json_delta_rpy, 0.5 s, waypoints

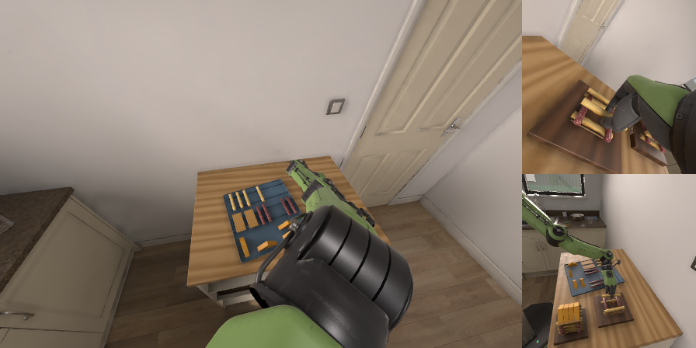R 224 -719 77, -22 -13 -97, -66 -71 24, 4, tips 16 33 124, 16 60 126, 7 45 66, -10 42 59. Base. Head -52 46. Camera 99 -64 798, 43 -55 -72, -79 -61 0

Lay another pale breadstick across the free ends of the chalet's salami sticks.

{"arm": {"position": {"x": 0.5, "y": 0.2, "z": -11.7}, "rotation": {"roll": 0.8, "pitch": -1.2, "yaw": 0.5}, "grip": 0.00, "thumb": {"thumb_x": 0.4, "thumb_y": 6.4, "thumb_z": -1.5}, "index": {"index_x": 0.8, "index_y": -5.9, "index_z": -1.6}, "middle": {"middle_x": 0.0, "middle_y": -0.1, "middle_z": 0.7}, "ring": {"ring_x": 0.0, "ring_y": 0.0, "ring_z": -0.1}}}
